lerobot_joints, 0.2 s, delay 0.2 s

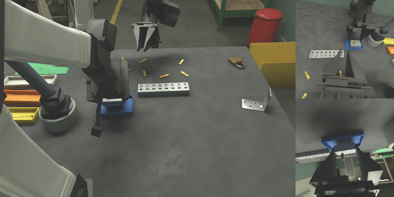R joints 70 -8 137 16 82 -11, 153 4 38, 7 59 -81, -99 11 0, 60. L joints 7 9 123 70 31 64, 257 110 138, -28 -83 -47, -94 33 -2, 18. Camera 205 -455 458, 8 73 -68, 99 -15 -5
{"right_j1.pos": 70.5, "right_j2.pos": -8.4, "right_j3.pos": 136.7, "right_j4.pos": 16.1, "right_j5.pos": 82.4, "right_j6.pos": -10.7, "right_grip.pos": 80, "left_j1.pos": 6.5, "left_j2.pos": 8.7, "left_j3.pos": 123.0, "left_j4.pos": 70.1, "left_j5.pos": 30.6, "left_j6.pos": 63.8, "left_grip.pos": 24}

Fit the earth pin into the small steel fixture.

{"right_j1.pos": 70.5, "right_j2.pos": -7.1, "right_j3.pos": 138.5, "right_j4.pos": 13.5, "right_j5.pos": 82.4, "right_j6.pos": -10.6, "right_grip.pos": 66, "left_j1.pos": 6.5, "left_j2.pos": 8.7, "left_j3.pos": 123.0, "left_j4.pos": 70.1, "left_j5.pos": 30.6, "left_j6.pos": 63.8, "left_grip.pos": 24}
